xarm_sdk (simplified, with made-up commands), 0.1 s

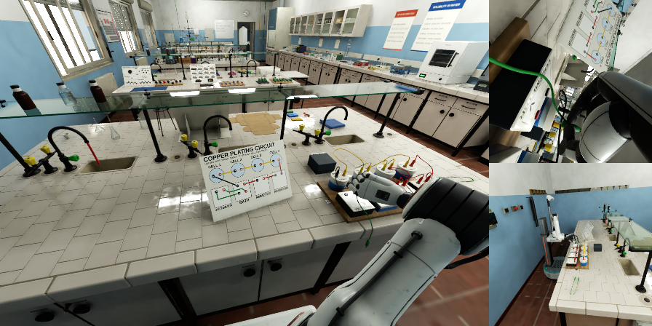R 558 -504 1030, 90 -32 -30, 35 93 7, 0, tips 25 52 155, 26 78 157, 9 64 90, -14 61 80, -31 59 72. Base. Camera 27 138 1599, 80 -15 -58, -18 -98 0
arm.set_servo_cartesian([557.8, -503.8, 1029.7, 166.5, 71.8, 146.5])
arm.set_gripper_position(0)
arm.move_thumb(24.6, 52.0, 155.1)
arm.move_index(26.4, 77.8, 157.2)
arm.move_middle(9.2, 64.2, 89.6)
arm.move_ring(-14.1, 61.5, 79.8)
arm.move_little(-31.1, 59.5, 72.4)
base.move(0.0, 0.0, 0.0)

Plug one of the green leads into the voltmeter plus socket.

arm.set_servo_cartesian([556.5, -503.4, 1024.5, 167.7, 71.3, 147.8])
arm.move_thumb(24.8, 57.2, 152.9)
arm.move_index(27.2, 72.9, 154.9)
arm.move_middle(9.2, 64.2, 89.5)
arm.move_ring(-15.0, 61.5, 79.4)
arm.move_little(-30.4, 59.5, 72.8)
base.move(-0.1, 0.2, 0.0)
